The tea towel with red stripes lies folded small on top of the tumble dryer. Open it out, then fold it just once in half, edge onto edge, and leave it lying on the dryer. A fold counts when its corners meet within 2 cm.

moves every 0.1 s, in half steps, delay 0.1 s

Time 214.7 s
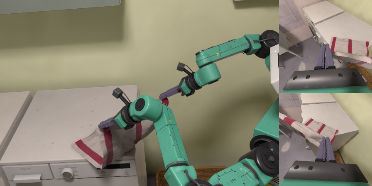C534 R501683509424557530536499593002e610641525 L446672455428557540548499588001e518670371

Re503534495 Le494524515
Re503534495 Le494524515
Re503534495 Le495522516
Re500536494 Le497522516
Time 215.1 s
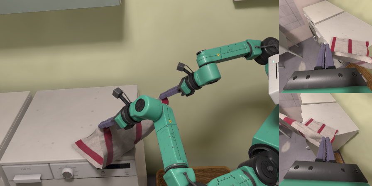C534 R501683509424557530536499593002e611648524 L445673455428557540548500588001e517676373

Re500536494 Le497522516
Re500536494 Le497522516
Re499534492 Le498522518
Re497530492 Le497518516
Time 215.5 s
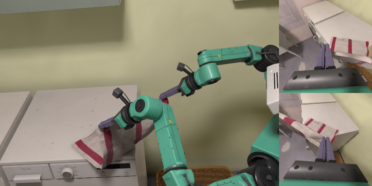C534 R501683509424557530536499593002e611655523 L445673455428557540548500588001e516680376

Re498526494 Le498516513
R504500501e498522494 Le499512511
Re496520495 L504500499e499512511
Re497518497 Le499510511
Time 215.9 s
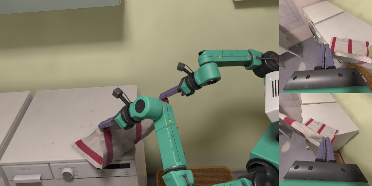C534 R501683509424557530536499593002e611661521 L446672455428557540548499588001e516684379

R503500501e497516497 Le499508509
Re497512497 L503498501e499506509
Le500506506
hold
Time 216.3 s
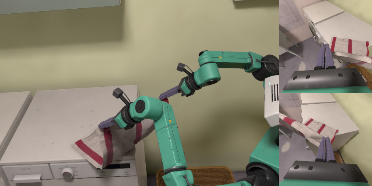C534 R501683509424557530536499593002e610664521 L446673455428557540548500588001e516686381

hold
hold
hold
hold
R500502506487508504500 L497504505
